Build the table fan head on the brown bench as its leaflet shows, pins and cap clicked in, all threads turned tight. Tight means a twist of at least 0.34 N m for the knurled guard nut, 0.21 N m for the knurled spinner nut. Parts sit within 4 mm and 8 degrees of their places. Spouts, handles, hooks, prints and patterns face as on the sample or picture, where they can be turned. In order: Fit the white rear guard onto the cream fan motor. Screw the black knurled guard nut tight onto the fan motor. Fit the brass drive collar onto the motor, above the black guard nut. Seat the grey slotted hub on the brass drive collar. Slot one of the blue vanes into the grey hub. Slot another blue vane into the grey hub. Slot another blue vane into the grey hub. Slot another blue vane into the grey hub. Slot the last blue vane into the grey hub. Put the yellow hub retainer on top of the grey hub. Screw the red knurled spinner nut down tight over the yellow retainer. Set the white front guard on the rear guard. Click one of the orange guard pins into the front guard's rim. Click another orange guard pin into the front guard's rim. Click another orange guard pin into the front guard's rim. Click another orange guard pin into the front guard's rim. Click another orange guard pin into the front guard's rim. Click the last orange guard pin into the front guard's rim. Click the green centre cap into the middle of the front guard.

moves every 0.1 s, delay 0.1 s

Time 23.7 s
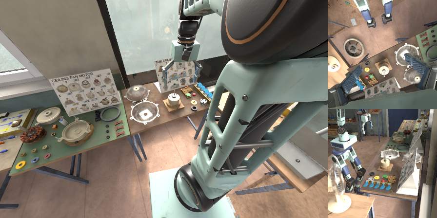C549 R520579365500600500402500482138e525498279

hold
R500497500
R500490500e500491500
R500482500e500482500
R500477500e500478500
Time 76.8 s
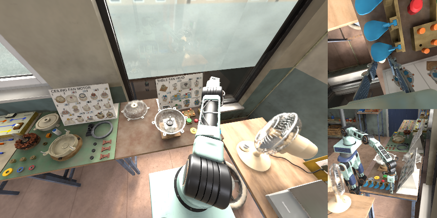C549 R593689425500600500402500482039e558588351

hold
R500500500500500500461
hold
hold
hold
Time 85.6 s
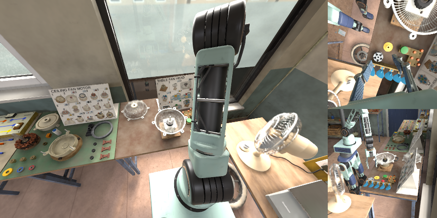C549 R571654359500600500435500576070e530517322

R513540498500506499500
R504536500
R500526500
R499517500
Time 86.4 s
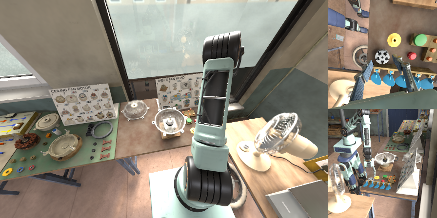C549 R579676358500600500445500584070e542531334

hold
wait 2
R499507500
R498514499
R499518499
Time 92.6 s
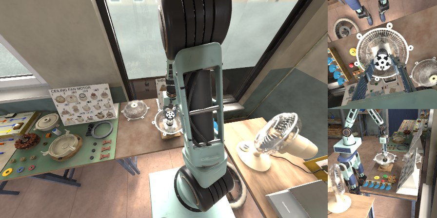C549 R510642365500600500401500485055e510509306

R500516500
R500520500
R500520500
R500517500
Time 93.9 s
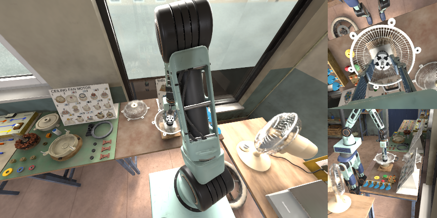C549 R510654366500600500401500485056e508514313

hold
R500498500
R500488500
R500476500
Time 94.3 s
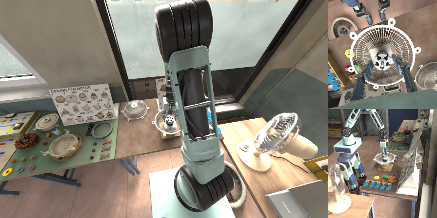C549 R510654365500600500401500485068e508514313

R502461499500501500500
R507453499500503500460
R522464498500511500460e509487477
R539484497499520500460e509495491
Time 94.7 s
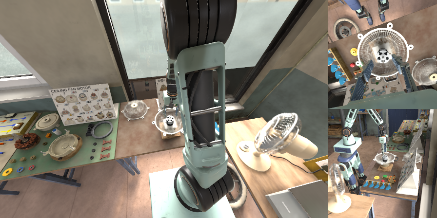C549 R512639365500600501401500487065e512507303

R551507496499526500460
R557521495500528500500
R559528494500530499500
R558528495500529499500
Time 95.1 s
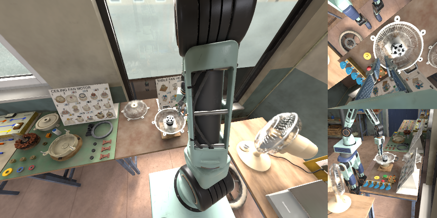C549 R532639364500600500403500523014e516507304

R558528495500529499500
R558527495500529500500
R558528495500529500500
R558528495501529499500
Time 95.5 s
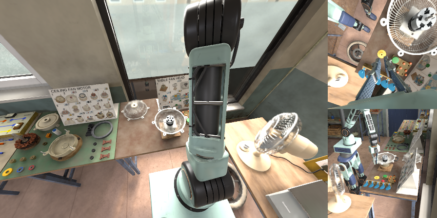C549 R557651362500600499422500563014e524514317

R558528494501529499500
R556526494501528499500e529527526
R550524495500525499500
R541522497500521499500
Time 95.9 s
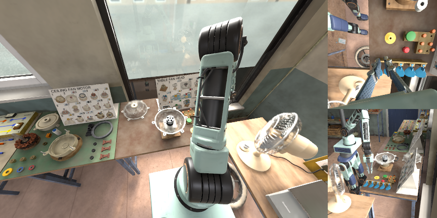C549 R583663359499600500457500590014e537525330

R528517498501515499500
R518512498501509499500
R508508499500504499500
R503505500500501500500
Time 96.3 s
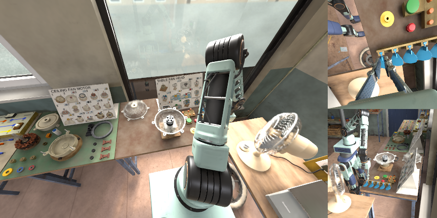C549 R596671358500600500480500598014e546534336

R501503501
hold
hold
hold
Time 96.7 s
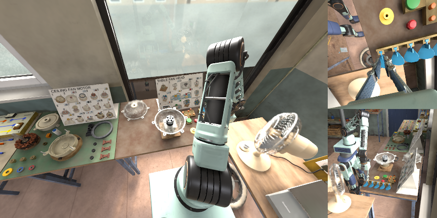C549 R597673358500600500481500598014e547535336

hold
R500505500
R500511500500501500500
R500511500
R500508500
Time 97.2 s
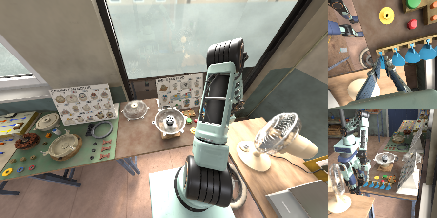C549 R597675358500600500481500598014e548537337

R500506500
R500505500
hold
hold
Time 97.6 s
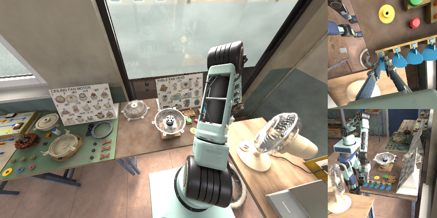C549 R597678358500600500481500598014e549538338

R500499500500500500486
hold
hold
hold
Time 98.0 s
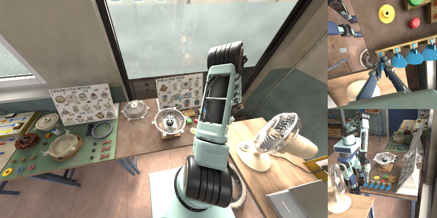C549 R597678358500600500481500598004e549538338

hold
hold
hold
hold
R500492500
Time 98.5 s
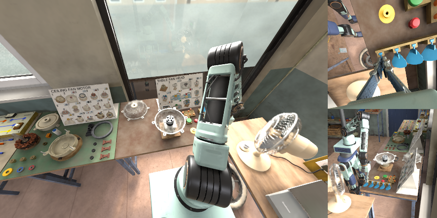C549 R597678358500600500481500598003e549538338

R500483500
R500478500
R498477500
R490472501
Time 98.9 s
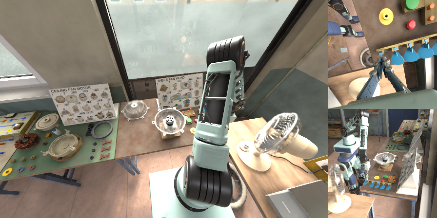C549 R597671358500600500481500598003e547534336

R479467503500500499500
R464467505
R452472506
R447477507
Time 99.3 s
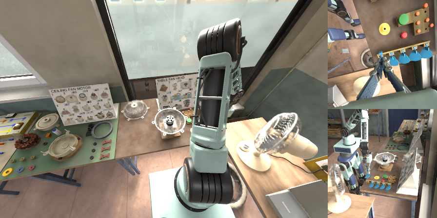C549 R585657360501600501481499598003e536524329

R444480508500500500500e459484480
R444481507
R443482507
R444482507499499499500
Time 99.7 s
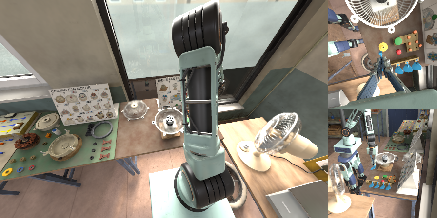C549 R561648363502600501481499598003e519516320

R443483508
R443484508500500500500
R446486507
R452491506
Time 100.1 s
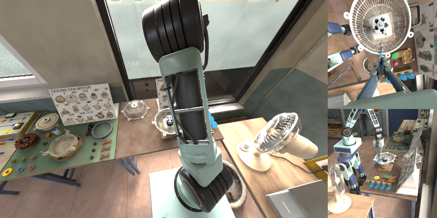C549 R536641366503600500481500598003e505512309

R461497505500500500500
R474503504
R485507502
R494508501
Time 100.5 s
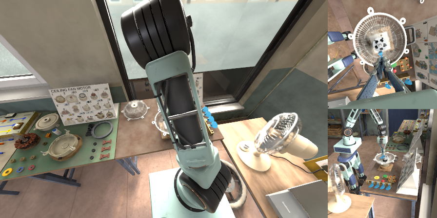C549 R521640367503600500481500598003e498512305

R498506500
hold
hold
hold
hold
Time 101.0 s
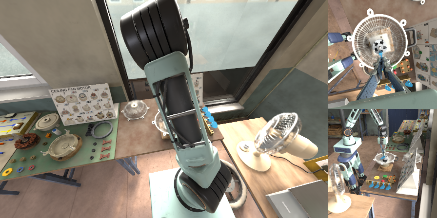C549 R520642367503600500481500598003e497513306

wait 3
R500504501501500499500
R499508501502500499500
R499508500
R500506500
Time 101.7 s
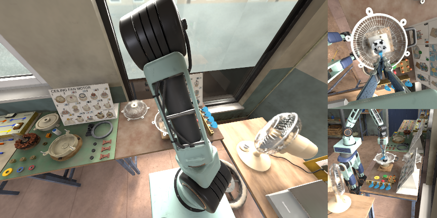C549 R520644368504600502481499598003e497514306

hold
hold
hold
R500505500
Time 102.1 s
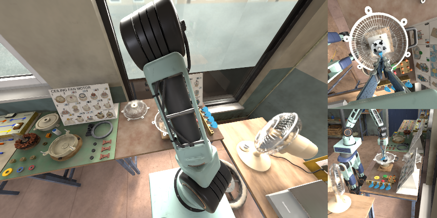C549 R520645368504600502481498598003e496514307

R500510500
R500510500
R500508500
R500506499
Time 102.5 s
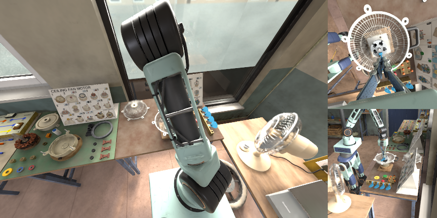C549 R520648368504600502481499598003e496516309

R500504500
R500502500
hold
hold
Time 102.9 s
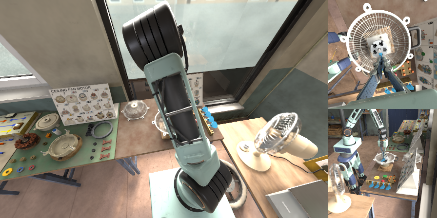C549 R520650368503600502481498598003e496516310

R500501500
R500500500500500499510
R500500500500500499508
hold
hold
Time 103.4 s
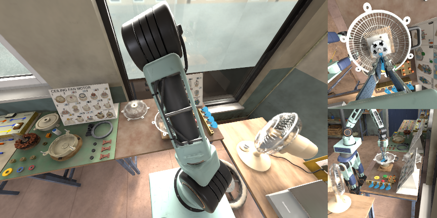C549 R520650368504600502481499598014e496516310

R500498501
R501490500e499496494
R504480500e502492488
R515475500500500501500e509490489
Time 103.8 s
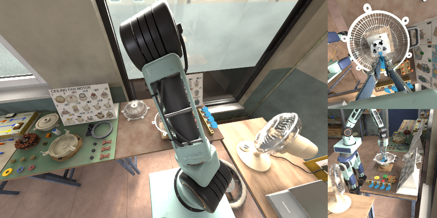C549 R520647368504600502481499598014e495516309

R527476502e515490494
R540491502
R548507503499500500500
R552519503499500501500
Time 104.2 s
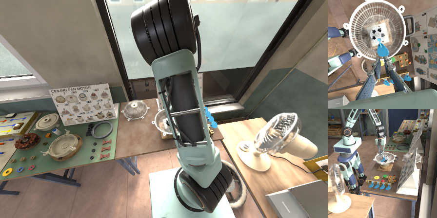C549 R534641369503600502481498598014e501512307

R553524503
R553526502
R553527503500500500500
R553527503
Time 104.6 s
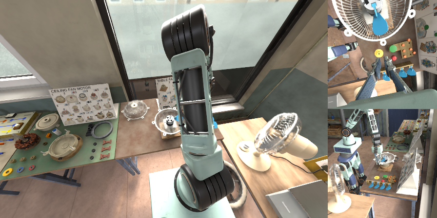C549 R557651370502600501481499598014e513518321

R554527502500500501500
R553527502500500501500
R550527503e534528523
R543524502500500500500
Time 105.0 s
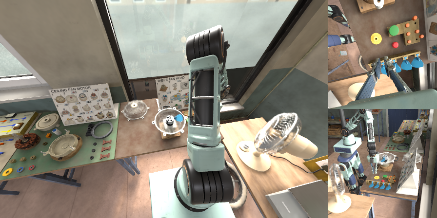C549 R580663371500600500481500598014e529529334

R534520501
R523514501
R513510501
R507507501
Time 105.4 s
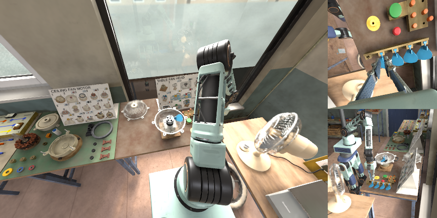C549 R593671372500600500481500598014e541538340

R504505500
hold
hold
hold
hold
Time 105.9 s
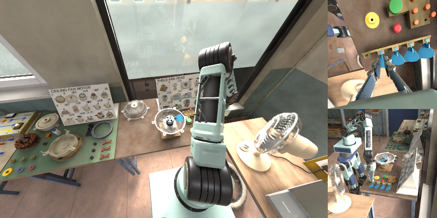C549 R595673372500600500481500598014e543540341

hold
R500506500
R500511500
R500512501
R500509501
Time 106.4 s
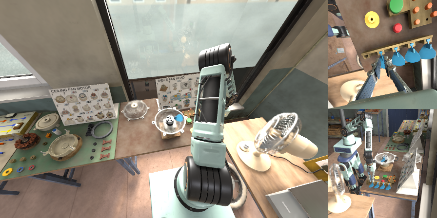C549 R595675372500600500481500598014e543541341

R500506500
R500504500
hold
hold
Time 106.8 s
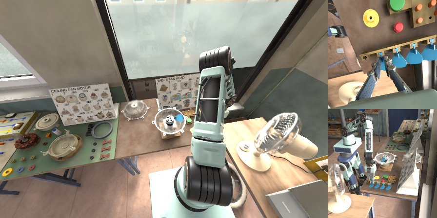C549 R595678372500600500481500598014e544543342

R499500500500500500486
hold
R500500500
hold
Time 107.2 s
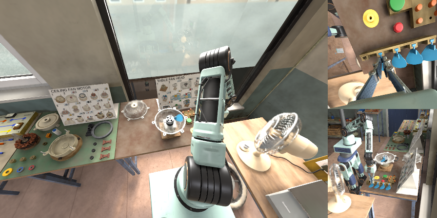C549 R595678372500600500481500598004e544543342

hold
hold
hold
hold
R500491500
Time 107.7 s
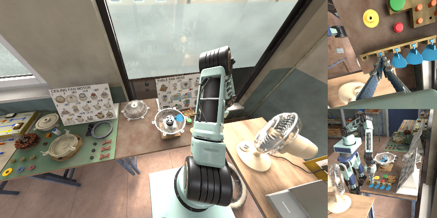C549 R595678372500600500481500598003e544543342

R500482500
R500477500
R497477500499499500500
R486474501499494500500
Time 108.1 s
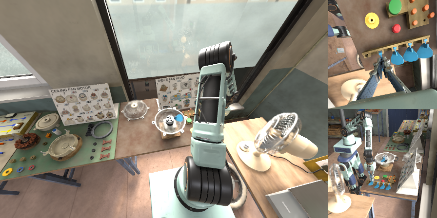C549 R595671372500600501481499598003e542539340

R472471501500488500500
R458470501500483500500
R450471502499478500500
R447473503499477500500
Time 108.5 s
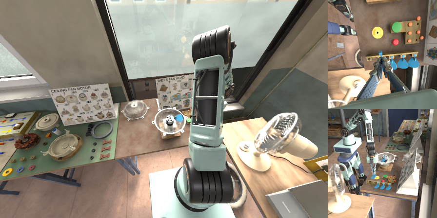C549 R581658373501600501461499592003e534528333

R445474503500477500500
R445475503500476500500
R446475503500476500500e475482474
R445474503499476500500e478484474
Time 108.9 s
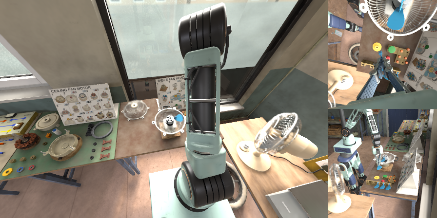C549 R557647374501600502431500572003e521517322

R444475503499476500500e483485474
R445475503500476500500e487487475
R446478503500477501500e489489477
R448485503500478501500
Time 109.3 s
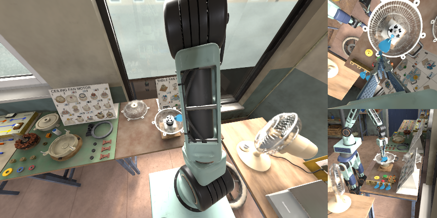C549 R533635375502600502410501543003e513511310

R452494502500479500500
R464508502500484500500
R475519502500490501500
R487521502500494501500
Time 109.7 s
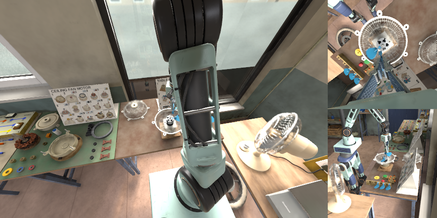C549 R514635376501600502401501516003e508509306

R495516501
R498511499
R500508499
R501504500
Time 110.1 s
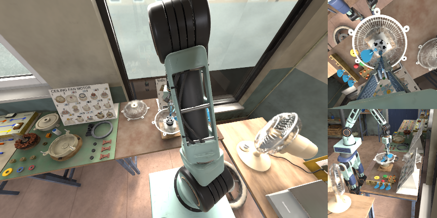C549 R512642376501600503401500513003e506512310

hold
hold
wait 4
R500503500501499502500
R500507500502499503500
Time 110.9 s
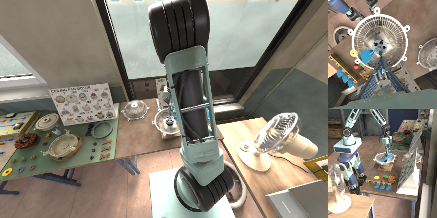C549 R512642376501600503401500513003e506513310

R500507500
R500505501500500501500
R500503500
hold
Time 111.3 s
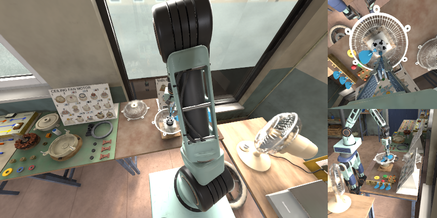C549 R512645376498600504401497512003e508513312

hold
hold
hold
R500505500
R500509500
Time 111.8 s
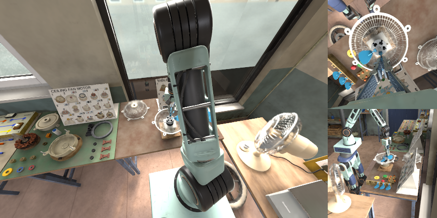C549 R512645376497600504401497512003e508513312

R500511500
R500509500
R500506500
R500504500
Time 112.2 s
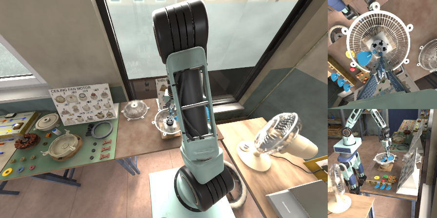C549 R512649376497600504401497512003e507515314

hold
hold
hold
R500500500501500500510
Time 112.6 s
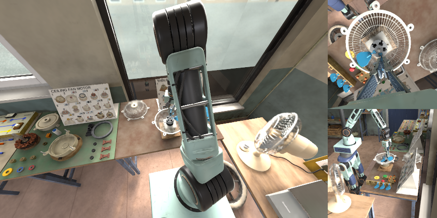C549 R512650376497600504401497512003e507515315

R500500500501500500508
hold
hold
R500498500
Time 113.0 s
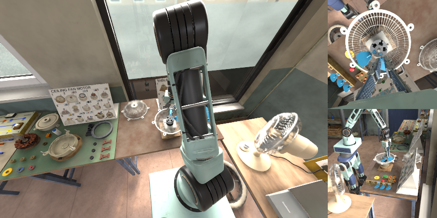C549 R512650376497600505401497512014e508515315

R501489500
R505479501500502500500
R517474502499508500500
R531477504499514500500
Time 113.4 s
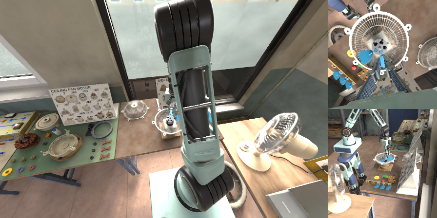C549 R514644376497600505401497514014e508513312

R543491506499519499500
R550507506499522499500
R554519506499524500500
R556524507499525500500e511519530
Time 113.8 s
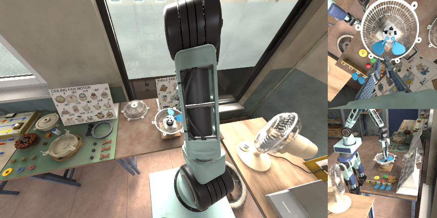C549 R533642379499600503410498543014e513513313

R557526507499525500500
R556527507500525499500
R557527506500526499500
R555526506500525500500
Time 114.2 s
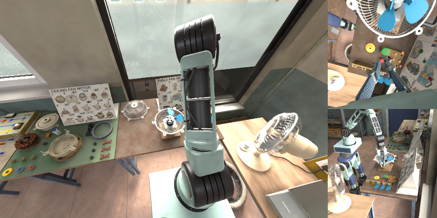C549 R558654382500600502433499574014e520522327

R555526506499525500500
R554527506499524500500
R546524506500521499500
R538521504501517499500
